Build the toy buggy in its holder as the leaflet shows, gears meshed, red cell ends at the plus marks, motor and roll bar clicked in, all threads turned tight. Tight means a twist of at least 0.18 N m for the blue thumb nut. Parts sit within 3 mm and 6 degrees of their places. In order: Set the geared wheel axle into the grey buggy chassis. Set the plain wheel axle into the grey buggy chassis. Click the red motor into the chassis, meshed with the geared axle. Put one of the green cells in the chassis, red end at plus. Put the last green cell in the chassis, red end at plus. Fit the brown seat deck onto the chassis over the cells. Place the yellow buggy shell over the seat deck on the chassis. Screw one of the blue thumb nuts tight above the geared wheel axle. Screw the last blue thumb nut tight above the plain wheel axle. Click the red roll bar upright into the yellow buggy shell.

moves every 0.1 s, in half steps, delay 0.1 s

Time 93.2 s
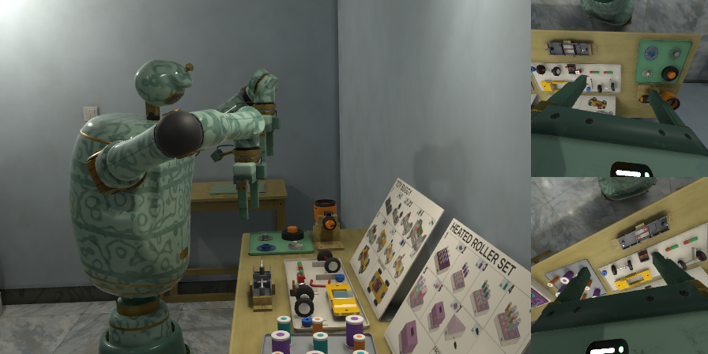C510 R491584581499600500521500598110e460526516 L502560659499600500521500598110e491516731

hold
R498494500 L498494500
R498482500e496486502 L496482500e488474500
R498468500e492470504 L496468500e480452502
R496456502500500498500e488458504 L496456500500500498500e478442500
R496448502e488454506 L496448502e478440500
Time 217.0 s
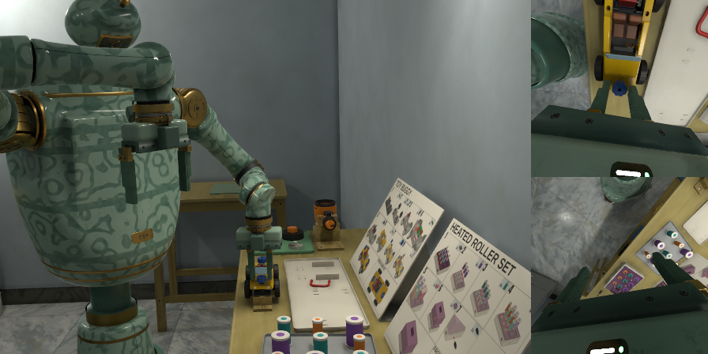C510 R455551486499600500564500577110e392492449 L495628583500600500600500508033e487572655

L500500500500390500500
L500498500498390500500e476518496
L500500500498390500500
L500500500498390500500
L500500500498390502500e474518492
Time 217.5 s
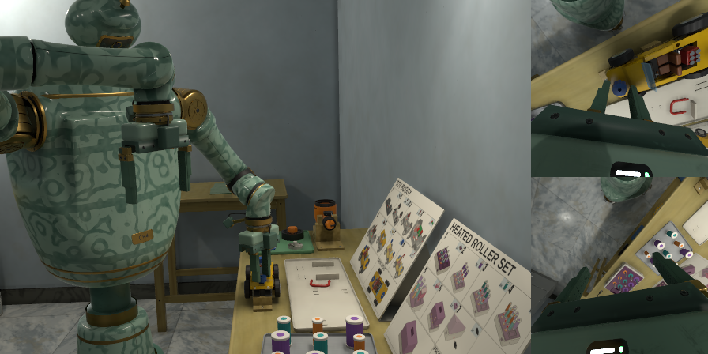C510 R455551486499600500564500577110e392493449 L495628583500600500542500591033e481576654

L498498500498390502500
L498498500500392500500e470520490
L500500500500408500500
L500500500500428500500
L500500500500460500500
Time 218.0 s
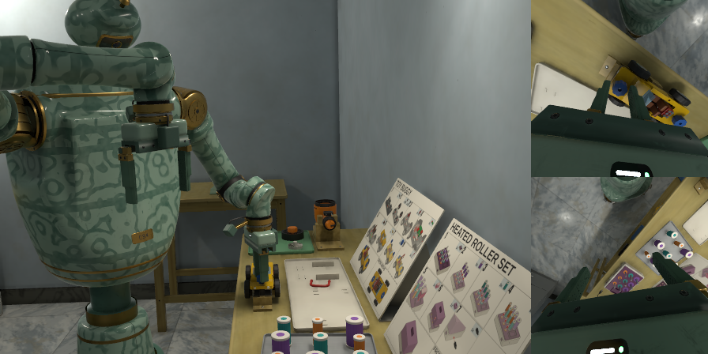C510 R455551486499600500564500577110e392492449 L495628583499600500454499589033e474581652

hold
hold
L500498500500500500500
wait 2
L500500500500502500485
L500500500500510500500
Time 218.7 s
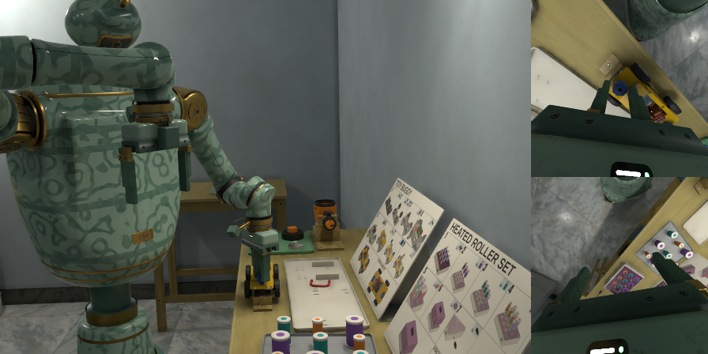C510 R455551486499600500564500577110e392492449 L495628583499600500450499586025e474581652

L498500500500532498500
L498500500500558498500e510492506
L500500500500586500492
L500500502502606500500e526482508
L500500502502614500500
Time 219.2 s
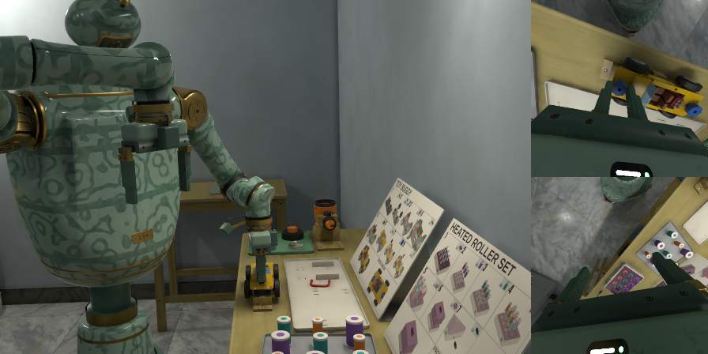C510 R455551486499600500564500577110e392492449 L495628583500600500511500599025e479578653

L500500502502616498500
L500500502502618498500e524484504
L500500502502616498500
L500500502502616498500
L500500502502616498500e520484502
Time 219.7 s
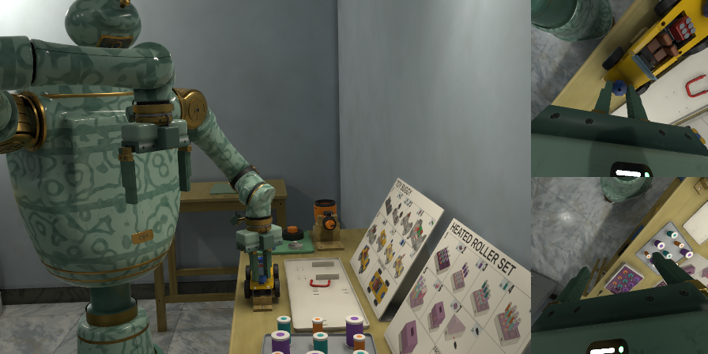C510 R455551486499600500564500577110e392493449 L495628583500600499594501534025e486572655

L500502502502616498500
L498502500502616498500
L500502500502616498500e516486500
L500502500502616498500
L500502502500616498500
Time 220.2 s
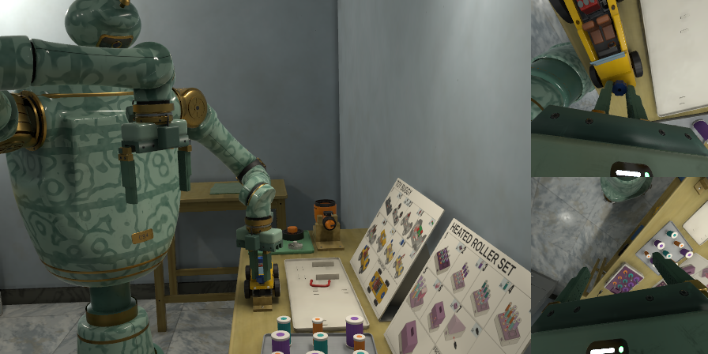C510 R455551486499600500564500577110e392492449 L495628583499600500573501431025e491568655

L500502502500616498500e512488502
L500502502500616498500
L500502500500616500500
L498502500500616500500e510490500
L498500502500616498500
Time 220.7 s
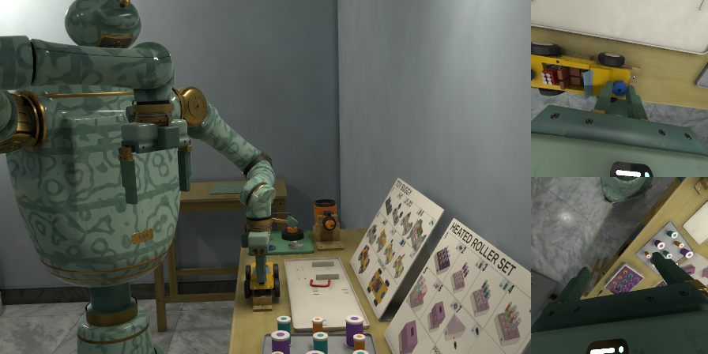C510 R455551486499600500564500577110e392492449 L495628583499600500472500404025e495565655

L498500502500616498500
L498500502502616500500
L500500502502616500500e508494498
L500500502502614500500
L500500502502596498500
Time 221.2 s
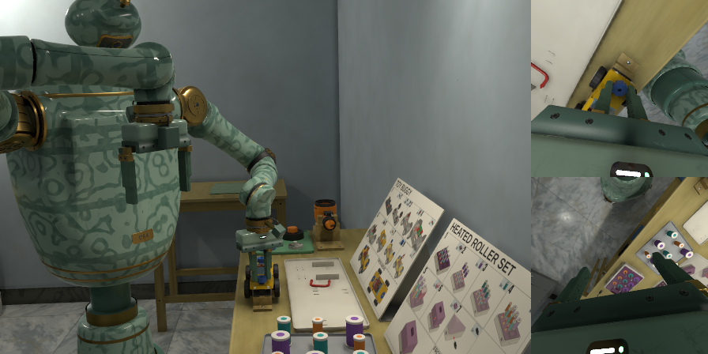C510 R455552486499600500564500577110e392492449 L495628583499600500402499482025e498562655

L500500502500572498500
L500500502500542500500
hold
hold
hold
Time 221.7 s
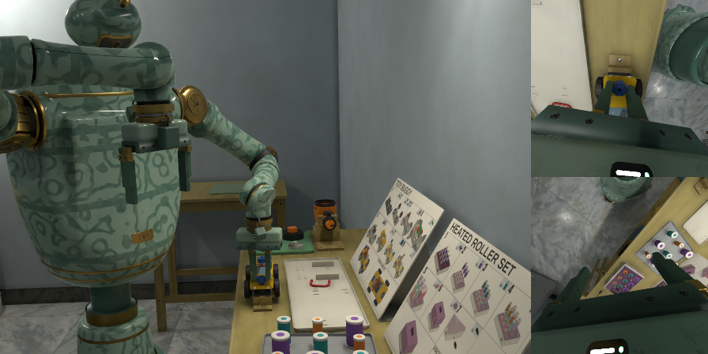C510 R455551486499600500564500577110e392492449 L495628583499600500401499517025e499561655

L500500502500486500510
L500500502500468500508
L498500502500436500500
L498500500500406500500e488514500
L500500498500392500500
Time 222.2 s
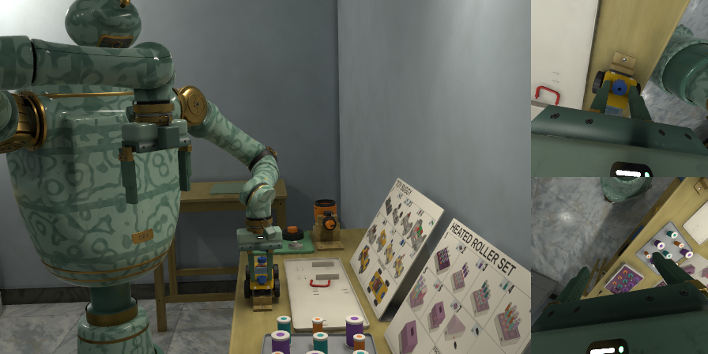C510 R455551486499600500564500577110e392492449 L495629583499600500404499471033e498562655

L500498498500390500500
L500498500498392500500
L500500500498392500500e484512502
L498500500500390500500
L498500500500390500500
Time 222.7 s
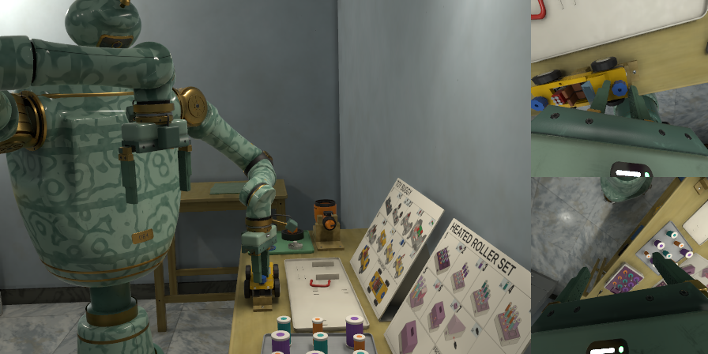C510 R455551486499600500564500577110e392492449 L495628583500600500477500403033e494565655

L500500500500392500500e486514500
L500500500500392500500
L498500500498392500500
L500498500498392500500e484514500
L500498500500392502500
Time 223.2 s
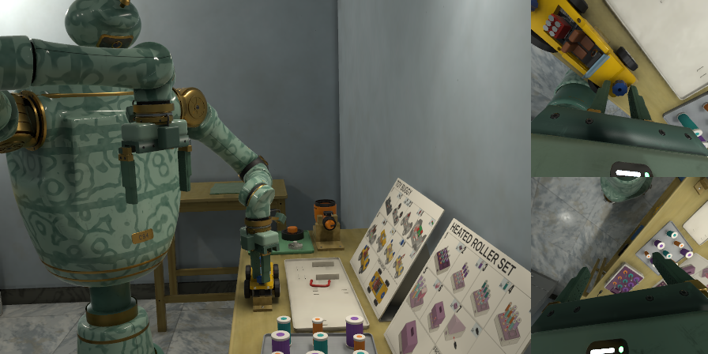C510 R455551486499600500564500577110e392492449 L495629583500600500572500430033e491568656

L500500500500390500500
L500500500500390500500e480516498
L500500500498392500500
L500500500498392500500
L500498500498394500500e480518496
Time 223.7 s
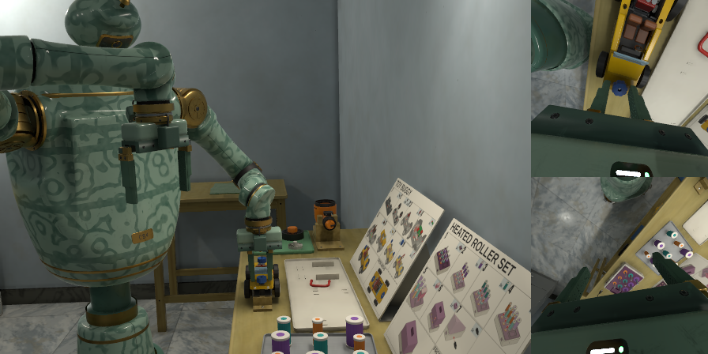C510 R455551486499600500564500577110e392492449 L495629583500600500596500527033e486572655

L498498500498408502500
L500500500500428502500
L500500500500460500500
hold
hold
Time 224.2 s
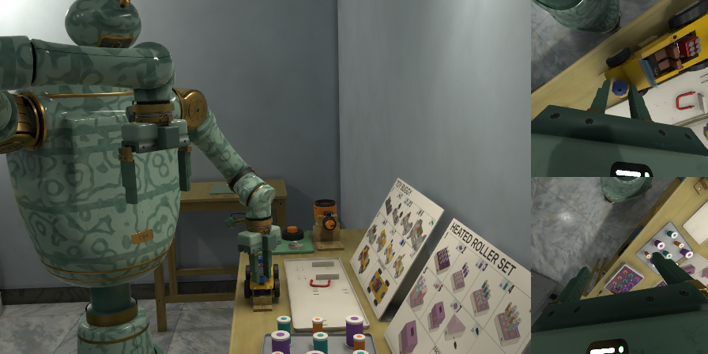C510 R455551486499600500564500577110e392493449 L495629583500600500569500573033e483575655

hold
L500500500500502500485
L500500500500508500500
L498500500500532500500e502498500
L498500500502558500500
L500500502502580500492
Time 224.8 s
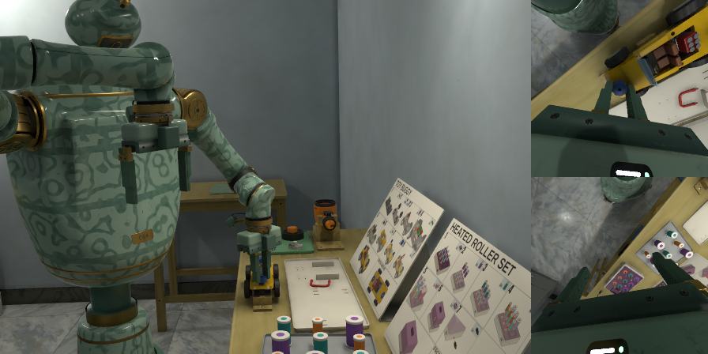C510 R455551486499600500564500577110e392492449 L495629583500600500580500560025e484574655

L500500502502594498500e516486504
L500500502502600498500
L500500502502600500500
L500500502502600500500e514488500
L500500502502600498500
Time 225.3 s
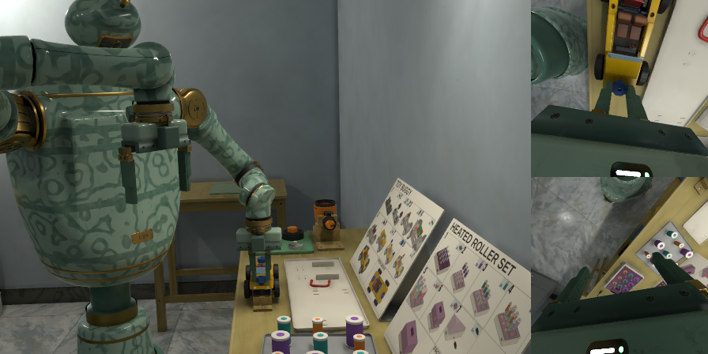C510 R455551486499600500564500577110e392492449 L495629583499600500597501474025e489570655

L500500502502600498500
L500500502502600498500
L500500502500600498500e512490502
L500500502500600498500
L500500502500600500500
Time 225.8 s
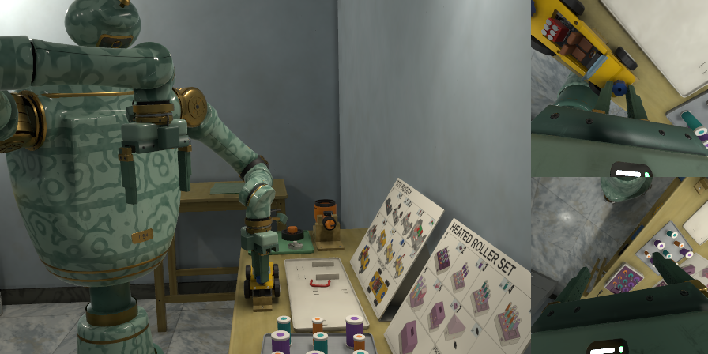C510 R455552486499600500564500577110e392493449 L495629583500600500535500406025e493567655

L500500502500600500500
L500500502500600498500e506492500
L500500502500598498500
L500500502500590498500
L500500502500580500500
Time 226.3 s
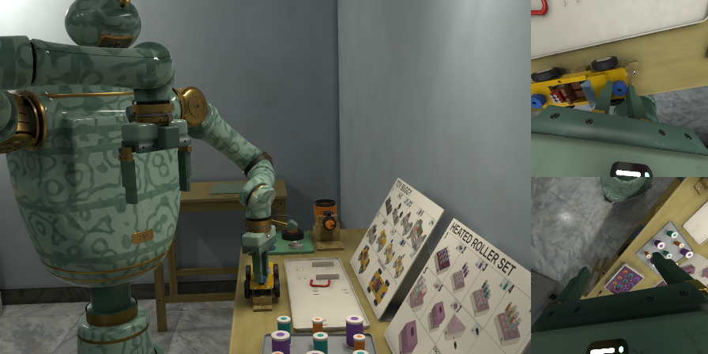C510 R455551486499600500564500577110e392492449 L495629583500600500445500417025e496564655

L500500502500566500500
L498500502500550500500
L498500502500536498500
L500500502500524498500
L500500502502512500500
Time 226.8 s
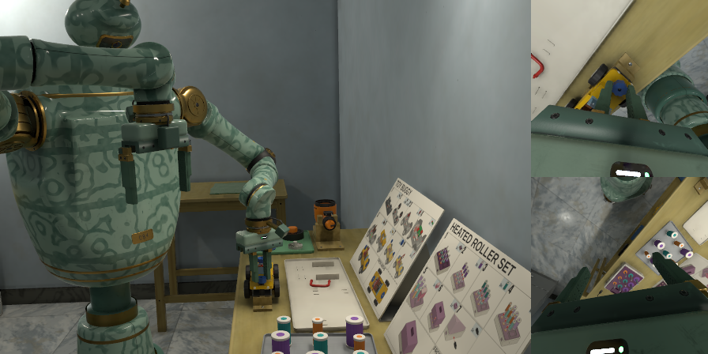C510 R455551486499600500564500577110e392492449 L495629583500600499412499453025e498562655

hold
L500500502500502498500
hold
hold
L500500502502514500500
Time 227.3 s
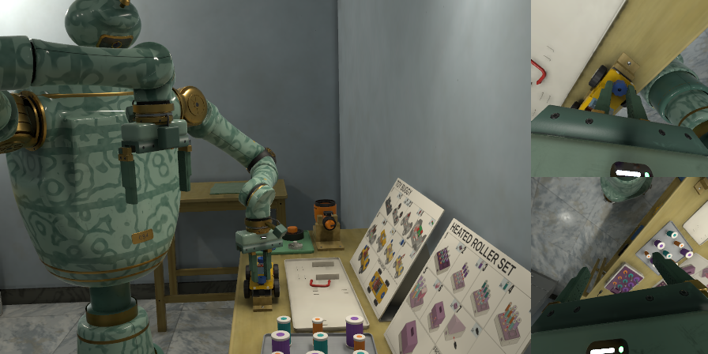C510 R455551486499600500564500577110e392492449 L495629583500600499410499456025e498562655

L500500502502524500500
L502500500500518500500
L502500500
hold
hold
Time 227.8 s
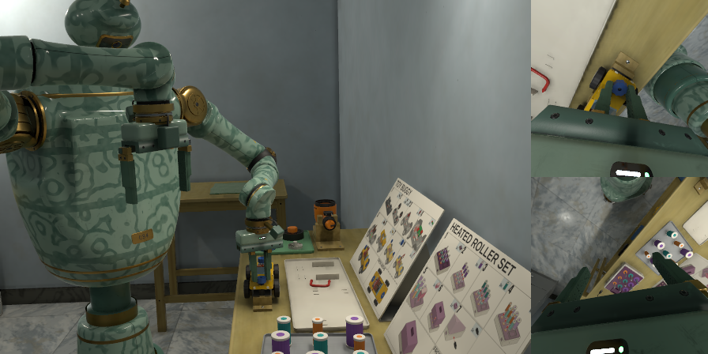C510 R455551486499600500564500577110e392492449 L495629583499600500406499467025e498562655

L500500500500510498500
L500500500500522498500e496504500
L500500500500526500500
L500500502500524500500
L500500502500516500500
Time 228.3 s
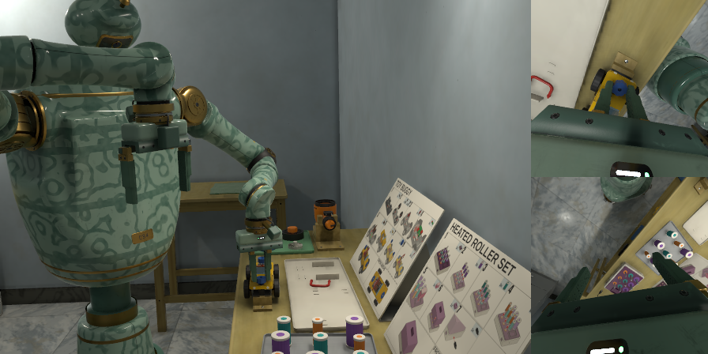C510 R455551486499600500564500577110e392492449 L495629583499600500402499480025e498562655

hold
L502500502502504498504
hold
L502500502500502500500
hold
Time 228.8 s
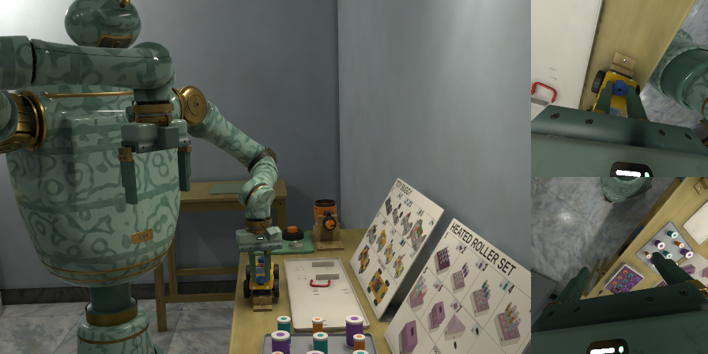C510 R455551486499600500564500577110e392492449 L494629583499600500401499485025e498562655

hold
L502500502500512498500
L502500502500520498500
L502500502502516498500
hold
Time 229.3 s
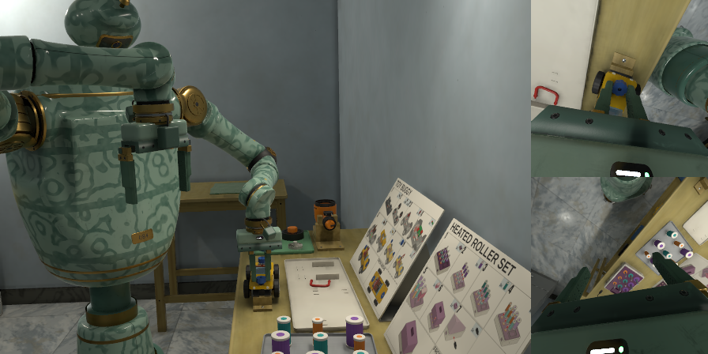C510 R455551486499600500564500577110e392492449 L494629583499600500400499493025e498561655

L502500500500504500500
hold
hold
L500500500500502498540
L500500500500502498540
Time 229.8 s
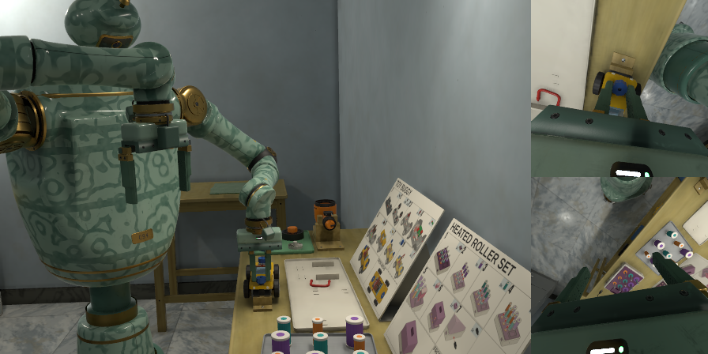C510 R455551486499600500564500577110e392492449 L495629583499600500400499494025e498561655

L500500500500502500536
hold
L500496502
L504484506
L512472510502494500500
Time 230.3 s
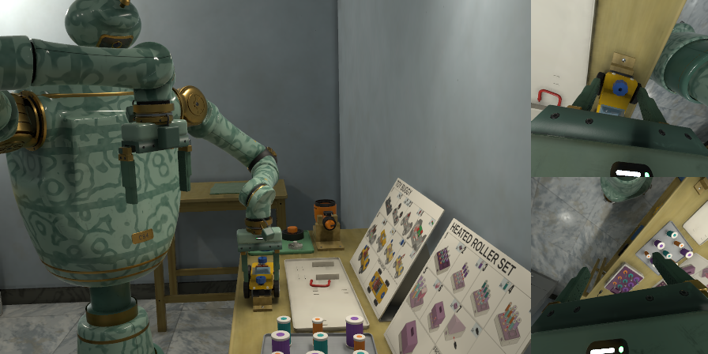C510 R455551486499600500564500577110e392492449 L495628583500600500400500495066e499560655

L528474520510462496500
L542480532518430492500
L544488536520412488500
L544494534522406482500
L542496534522406478500
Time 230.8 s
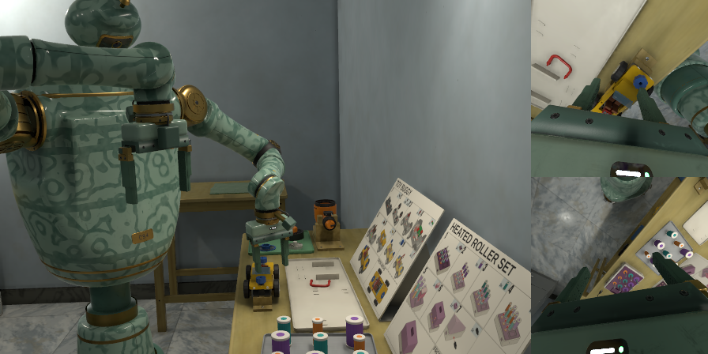C510 R455551486499600500564500577110e392492449 L504623591503599514417510445066e503556654

L540496532520406474500
L538498532520408468500
L538498532520410464500e512504478
L538496532518410460500e512502480
L536496530516412454500
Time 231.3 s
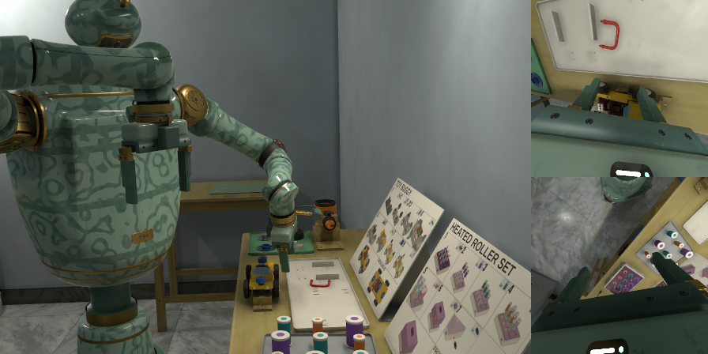C510 R455551486499600500564500577110e392492449 L515622600507592539495539408066e507556649

L536496530516416450500
L538498532516418446500
L540500532514420442500
L540504532512422438500
L540514532510426436500
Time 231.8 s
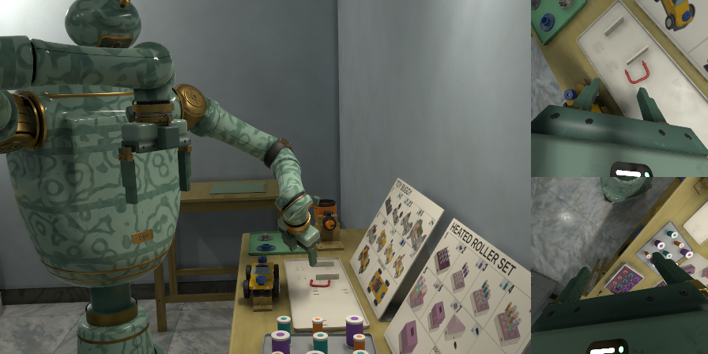C510 R455551486499600500564500577110e392492449 L526622608512579560577531444066e511554643

L538526528510434438500
L528544520508460460500
L518556512502486484500
L510546506500498494500
L502530502498500498500
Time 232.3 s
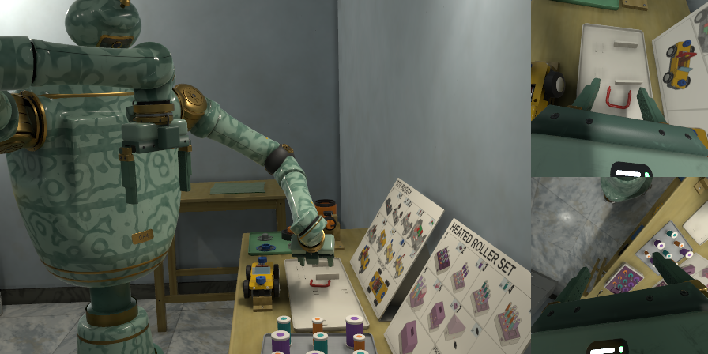C510 R455551486499600500564500577110e392492449 L534633614514569571598500481066e510560637

L498514500
hold
hold
hold
hold
L500500500e488514502
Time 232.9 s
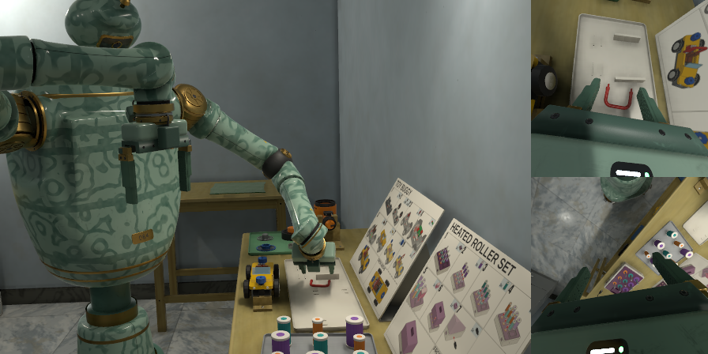C510 R455551486499600500564500577110e392492449 L534635614514569571598499481066e509561637

L500500498e474530506
Le468536506
L500498500e466538504
Le464538502
L502500500500502498500e462540498
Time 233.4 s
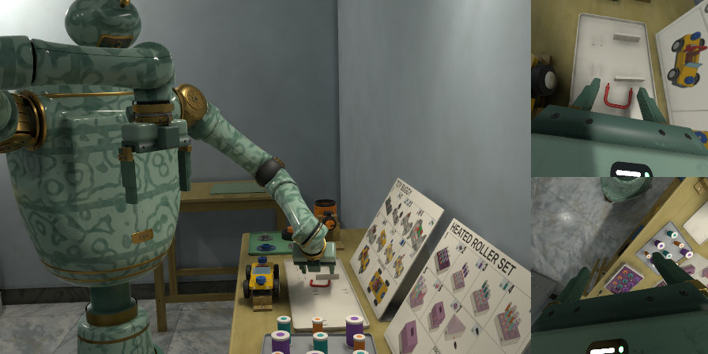C510 R455551486499600500564500577110e392492449 L534635614513570571598500481066e501570638

Le458540494
L500498498e456540490
Le456538486
Le468528490
L500500502
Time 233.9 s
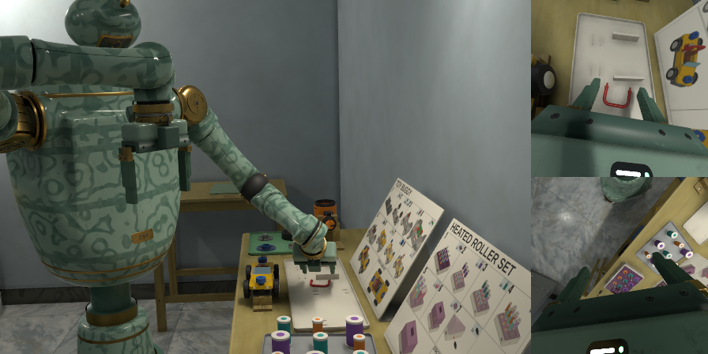C510 R455551486499600500564500577110e392492449 L534635614514570570598500481066e490580636

hold
hold
hold
L500506500
L502514500
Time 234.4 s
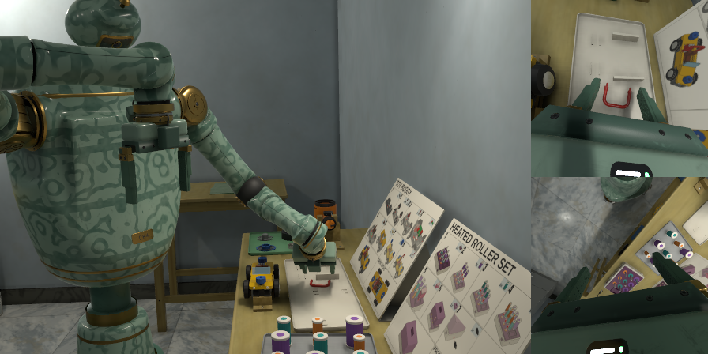C510 R455551486499600500564500577110e392492449 L534636614514569571598500481066e490580636

L504520500
L502522500
L500518500500500500500
L500512500
hold
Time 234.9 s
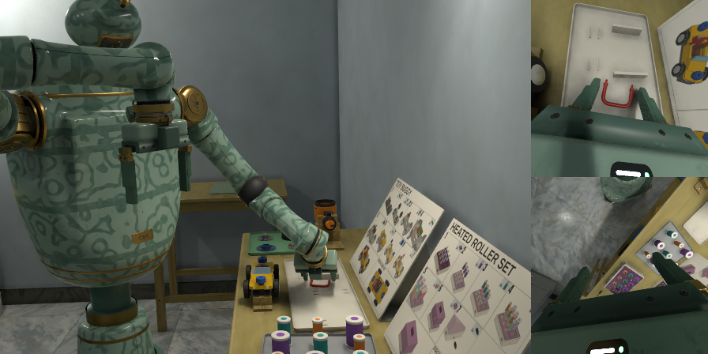C510 R455551486499600500564500577110e392492449 L534641614514569571598500481066e492580634

L500500500500500500500
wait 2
L498502500
L498508500
L500510500
L500508500
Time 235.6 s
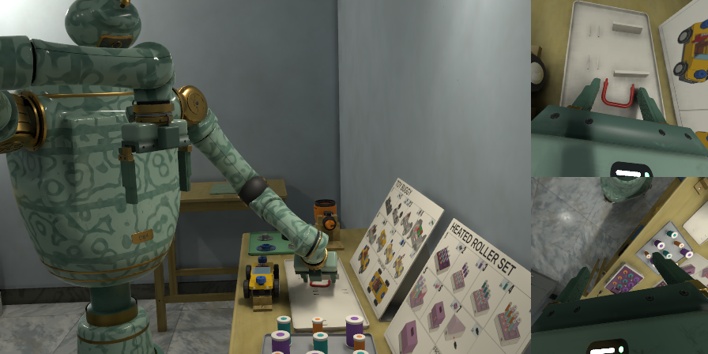C510 R455551486499600500564500577110e392492449 L534643614514569571598500481066e492580633

L500500500
hold
hold
hold
hold
hold
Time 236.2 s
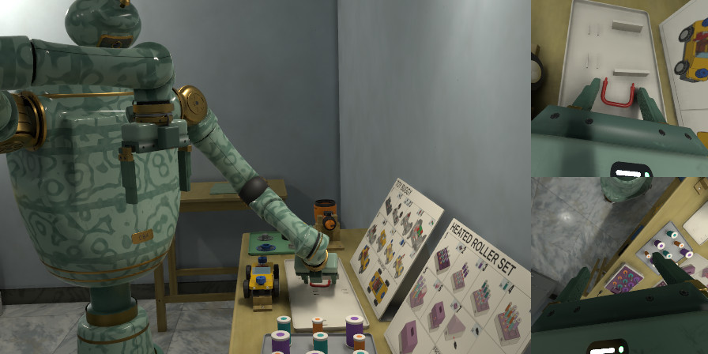C510 R455551486499600500564500577110e392492449 L534643614514569571598500481066e492580633

L498500500500500500484
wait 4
L500498500500500500495
hold
hold
L500498500
L500484500
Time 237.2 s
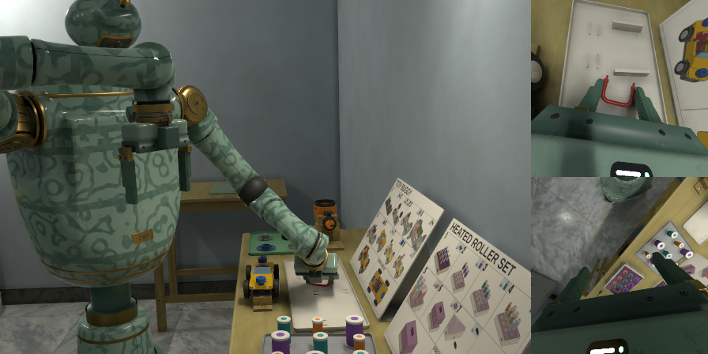C510 R455551486499600500564500577110e392492449 L534643614514569571598500481055e492580633

L498466500
L498452502e496498514
L500444498500500500500e536464524
L500440500e578422533
L478448508480496504500e552422562
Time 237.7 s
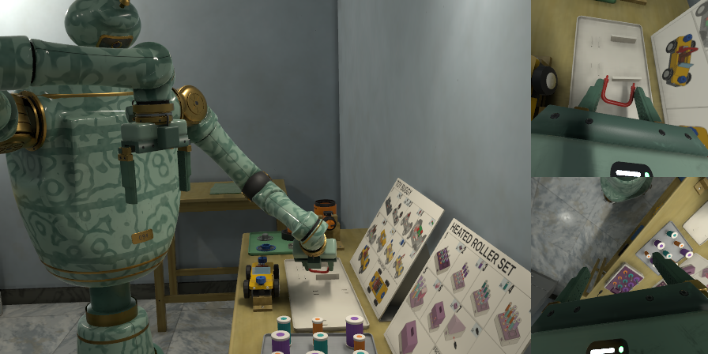C510 R455551486499600500564500577110e392493449 L534630613516569570598499479055e499572639

L446456508446492506500e489442608
L434470500430494504500
L442488496434496504500
L450502492438496504500e449442594
L454504486438496506500e441442588
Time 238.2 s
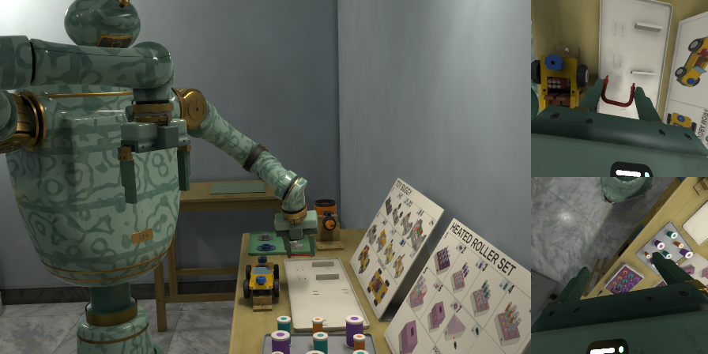C510 R455551486499600500564500577110e392492449 L520624614510597524599493489055e490557667

L452500484438498506500e415468575
L454498488440498506500e388496561
L452496492438496506500e362510547
L440496492428494510500e336514533
L430494494420494511500e332510517
